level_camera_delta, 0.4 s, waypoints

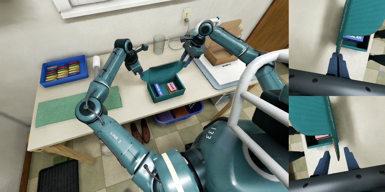R 219 552 586, -32 94 -12, -33 1 94, 36. L -29 548 503, 33 94 12, 32 0 -95, 2. Base. Camera 705, -2 84 54, 100 2 0

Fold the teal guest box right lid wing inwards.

R500499500500500500464 L500500500500500500498 B500500500
